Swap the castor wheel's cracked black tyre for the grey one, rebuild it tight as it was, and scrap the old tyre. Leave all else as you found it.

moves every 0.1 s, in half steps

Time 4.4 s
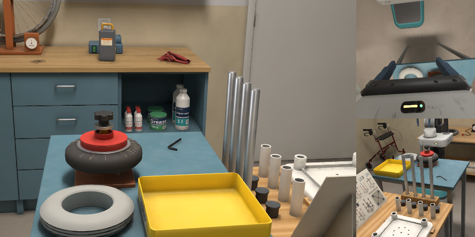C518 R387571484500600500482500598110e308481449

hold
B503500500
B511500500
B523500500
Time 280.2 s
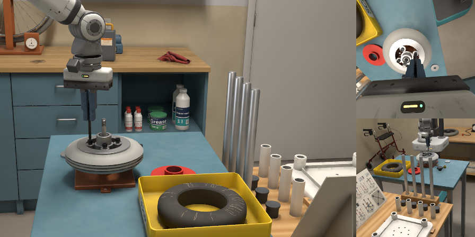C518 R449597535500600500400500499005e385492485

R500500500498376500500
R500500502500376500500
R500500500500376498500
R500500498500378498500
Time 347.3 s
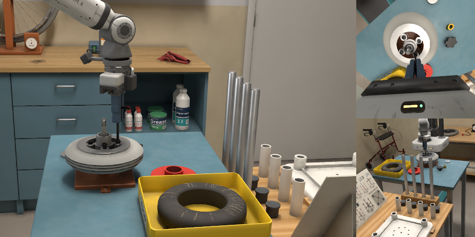C518 R466598538500600500531500595005e397499490

R498500500500528502500
R498500500500528502500
R498500500500528502500
R498500500500530500500
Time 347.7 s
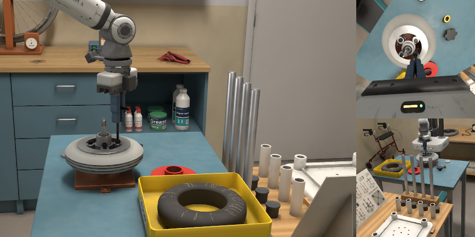C518 R466598538500600499549500587005e397500490

R498500500500530500500
R498500500500530502500
R498500500500528502500
R498500500500528502500
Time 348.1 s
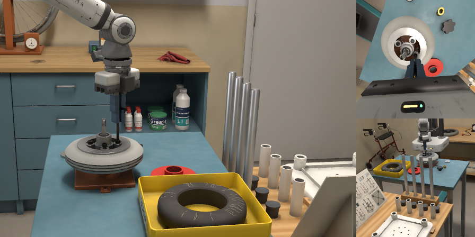C518 R466598538500600499565501576005e397500490

R498500500502528500500
R498500500502530500500
R498500500500530502500
R498498500500530502500
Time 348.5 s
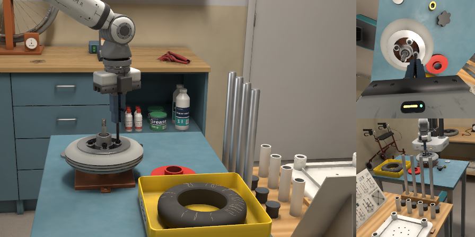C518 R466599538500600500581500559005e397499490

R498498500500528502500
R498498500500528500500
R498500500500530502500
R498498500500530502500
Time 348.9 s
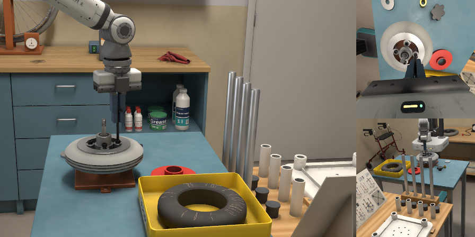C518 R466599538500600500591500540005e397499490

R498498500500528502500
R498498500500528500500
R498498500500530500500
R498498500500530500500
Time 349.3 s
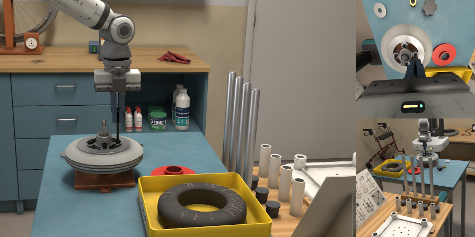C518 R466599538500600499598500520005e397499490

R498498500500528502500
R498498500500528502500
R498500500502530502500
R498498500502530500500
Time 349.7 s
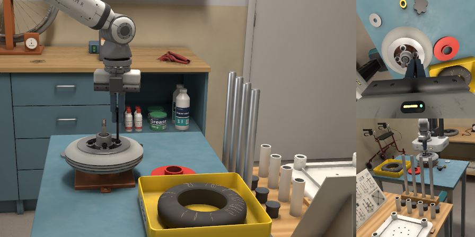C518 R466599538500600500600500499005e397499490

R498498500500530500500
R498498500500528502500
R500498500500528502500
R500498500500530502500
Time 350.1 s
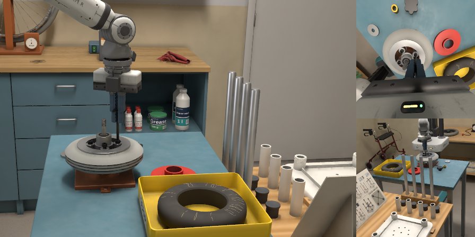C518 R466599538500600500598500479005e397499490

R498498500500530500500
R498498500500530500500
R498498500500528500500
R500498500500528500500
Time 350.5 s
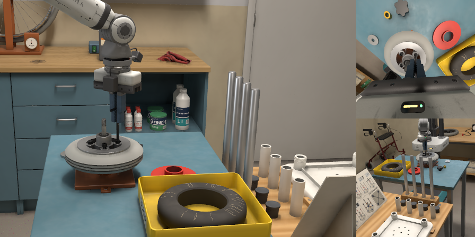C518 R466599538500600499591500459005e397500490

R498498500500530500500
R498498500500530500500
R498498500502528500500
R500498500502522500500
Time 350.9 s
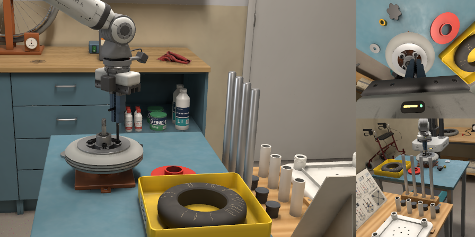C518 R466599538500600500581500442006e397499490

R500498500500516500500
R500498500500512500500
R498498500500512500500
R498498500500512500500
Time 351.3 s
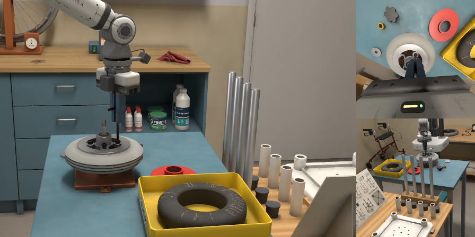C518 R466599538500600500576500436006e397500490

R500500500500500500500
hold
hold
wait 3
R498498500500498500500
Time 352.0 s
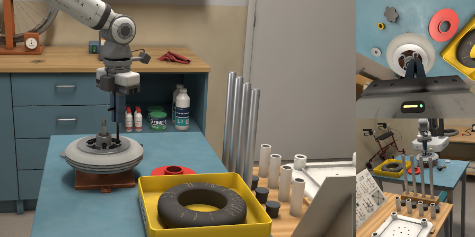C518 R466599538500600500577500436006e397500490

R498496500500496500500
R498486500
R500476498500496500500
R500478496500476500500
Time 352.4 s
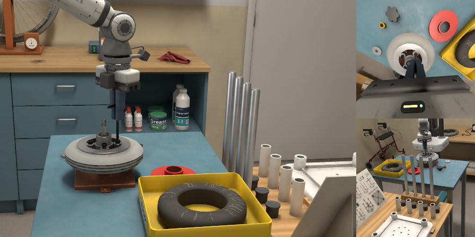C518 R466596538500600500579500438006e396499490

R502490494500450500500
R501500492500422500500
R501500488500400500500
R503498486500390500500
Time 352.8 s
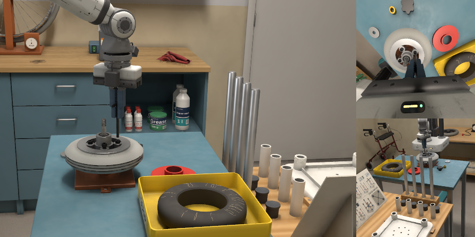C518 R466595536500600500599500484006e396498489

R503498486500386500500
R503500488500386500500
R501500488500386500500
R501498488500386498500
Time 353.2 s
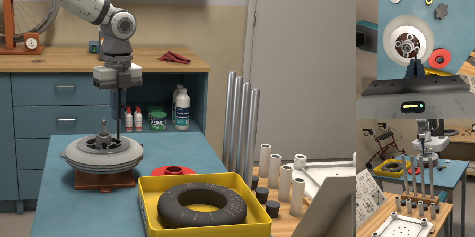C518 R467595534500600500580500561006e396498487

R503498486500384498500
R503498486500384500500
R501500486498386500500
R501500488498386500500
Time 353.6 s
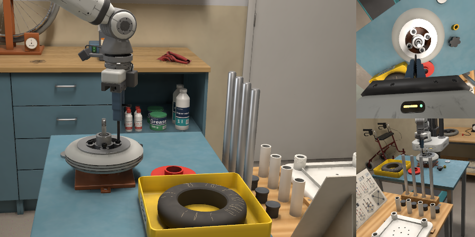C518 R467595531500600500510500599006e395497486

R497500490500386500500
R495500492500384500500
R492500495500384500500
R488498497500386498500
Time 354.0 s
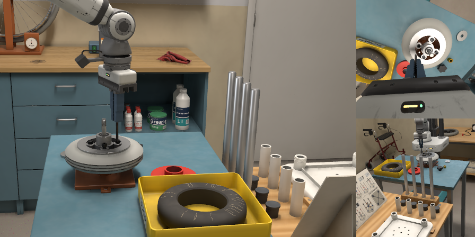C518 R466595529500600500434500575006e395496485

R486498497500386498500
R486498497498384500500
R488500497498384500500
R488502497500386500500
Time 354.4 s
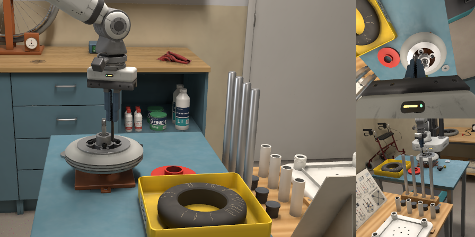C518 R464595529500600500400500503006e393495484

R486500497500386500500
R486498499500386500500
R488500499500386500500
R488500497500388500500
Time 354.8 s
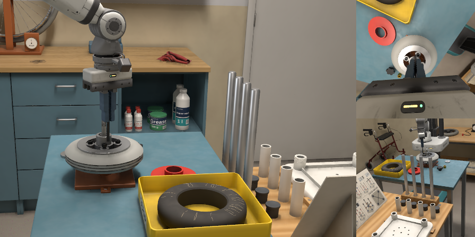C518 R461595528500600500429500430006e391494484

R488500497500394498500
R490500499500416498500
R494504498500444500500
R498502498500472500500
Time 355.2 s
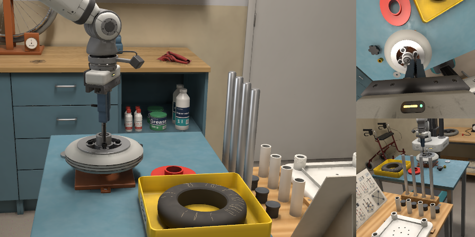C518 R459595528500600500481500402006e390493483

R500500500500490500500
hold
R500500500
hold
hold
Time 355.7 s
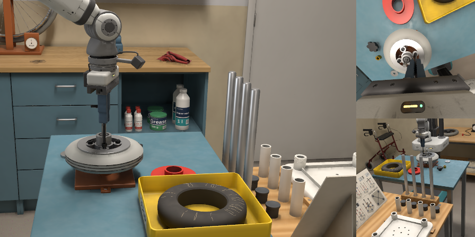C518 R459596528500600500486500401006e390493483

hold
R498502500
R498504500
R498508500
R500508500
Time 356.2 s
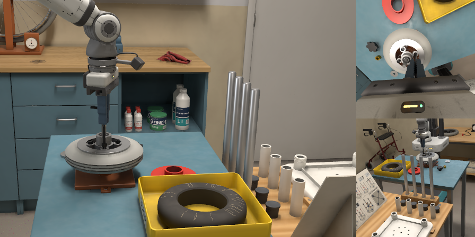C518 R459596528500600500486500401006e390493483

R500508500
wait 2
R500504500
R500502500500502502500
R500502500500522502500
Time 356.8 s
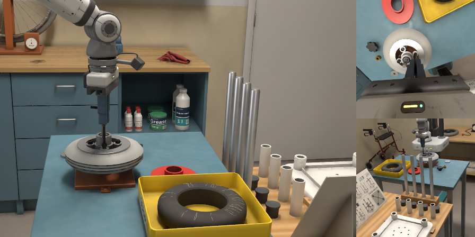C518 R459596528500600500484500401006e390493483

R500502500500542500500
R500502500500554500500
R500502500500558500500
R500502500500558502500
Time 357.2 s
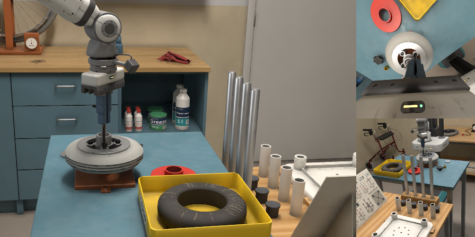C518 R459596528500600500448500414006e390493483

R500502500500558500500
R500502500500558500500
R498502500500556500500
R500502500500556500500
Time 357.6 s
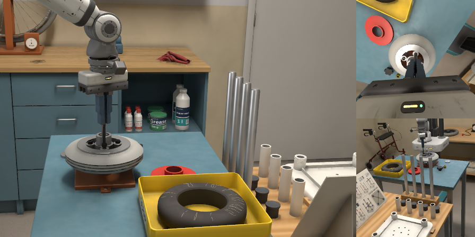C518 R459596528500600500419500442006e390493483

R500502500500556500500
R500502500500558502500
R500502500500556502500
R500502500500546500500
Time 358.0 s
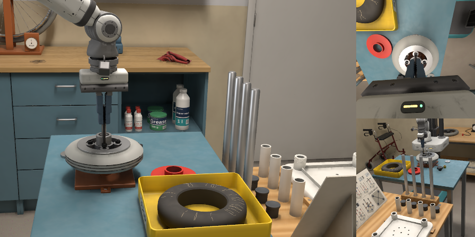C518 R459596528500600500402500478006e390493483

R498504500500534500500
R498506500500518500500
hold
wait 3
R500504500
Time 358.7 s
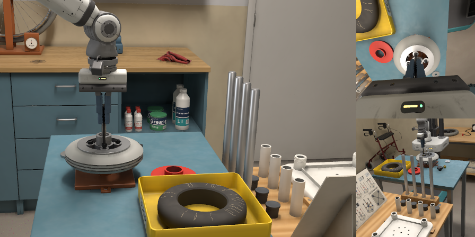C518 R459596528500600500401500490006e390493483

R500502500500496502500
R498502500500480502500
R498502500500462500500
R498502500500452500500
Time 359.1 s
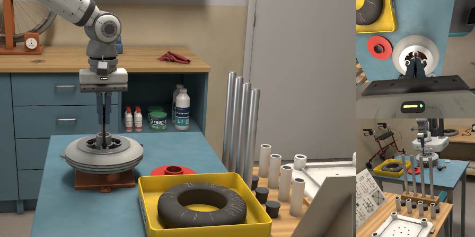C518 R459596528500600500404500473006e390493483

R498502500500450500500
R500502500500450500500
R500502500500450500500
R500504500500456500500
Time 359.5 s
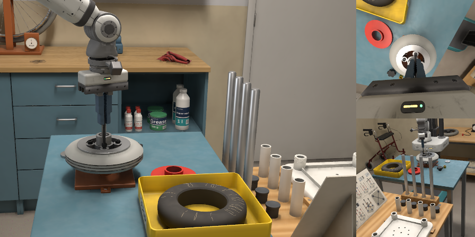C518 R459597528500600500418500442006e390493483

R500504500500466500500
R500502500500482500500
hold
R500500500500498500500
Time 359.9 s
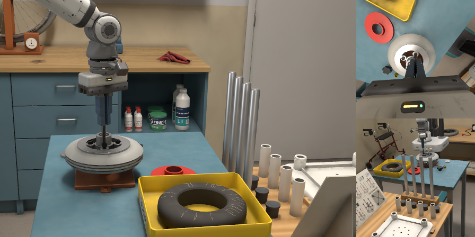C518 R459597528500600500425500433006e390493484

hold
hold
R498500500500546500500
R498500500500594500500
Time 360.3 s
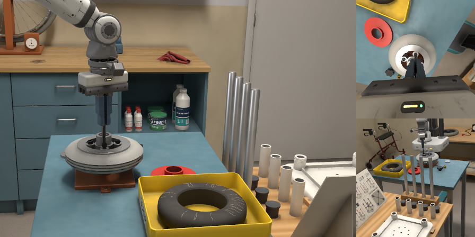C518 R459597528500600500413500450006e390493484

R498500500500618502500
R500500500500618502500
R500500500500618502500
R498500500500618502500
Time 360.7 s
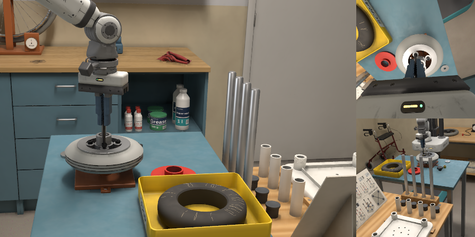C518 R459597528500600500405500531006e390494484

R498500500500618502500
R498500500500618500500
R498500500500620500500
R498500500500620502500
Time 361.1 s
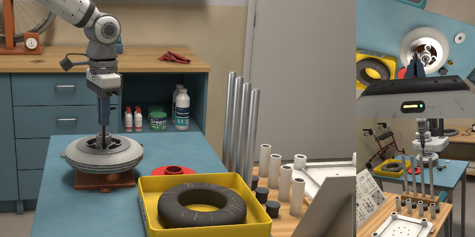C518 R459597528500600500460501592006e390494484

R500500500502618502500
R500500500502618502500
R500500500500620500500
R500500500500620500500
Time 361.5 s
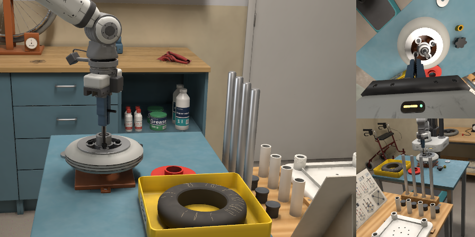C518 R459597528500600500533500595006e390494484

R500500500500618500500
R500500500500618500500
R500500500500618500500
R500500500500618500500
